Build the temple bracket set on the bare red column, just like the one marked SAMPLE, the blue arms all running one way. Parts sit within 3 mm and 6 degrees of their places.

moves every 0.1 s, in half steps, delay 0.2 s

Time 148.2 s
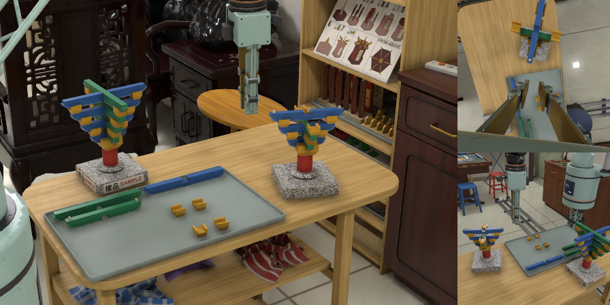C526 R509667669502600502525501403028e464500596

R397536460496492502500
R400540464498492502500
R400542462498492504500
R402544462498492504500
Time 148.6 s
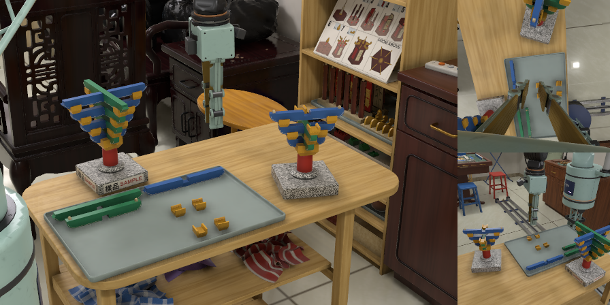C526 R487674661502600501530500405028e454495597

R402546462496492502500
R400548462498492502500
R402548464498492502500
R402548462498492504500
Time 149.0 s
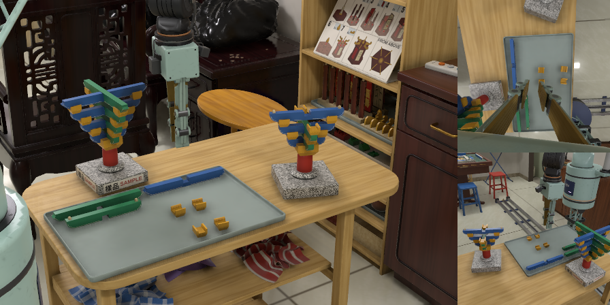C526 R464684653502600500537500407028e441495603

R402548464498492504500
R404548462498492502500
R404548462498492502500
R404550462498492502500
